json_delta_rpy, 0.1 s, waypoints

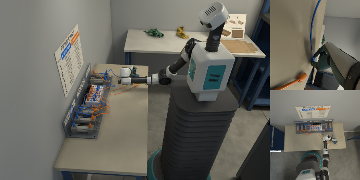R 345 -515 872, -76 -26 -60, 33 -95 0, 2, tips 15 34 124, 16 58 125, 7 44 71, -9 40 62, -21 39 57. Base. Camera 467 962 1864, -6 -79 -61, -100 6 2

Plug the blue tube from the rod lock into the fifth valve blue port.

{"arm": {"position": {"x": 0.5, "y": 0.5, "z": -0.6}, "rotation": {"roll": 0.4, "pitch": 0.0, "yaw": 0.2}, "grip": 0.00, "thumb": {"thumb_x": 1.0, "thumb_y": 9.6, "thumb_z": -2.9}, "index": {"index_x": 1.1, "index_y": -9.2, "index_z": -3.1}, "middle": {"middle_x": 0.0, "middle_y": 0.0, "middle_z": -2.3}, "ring": {"ring_x": 0.0, "ring_y": 0.0, "ring_z": -2.8}, "little": {"little_x": 0.5, "little_y": 1.0, "little_z": -2.3}}, "base": {"forward": -0.5, "left": -0.6, "turn_left": 0.0}}
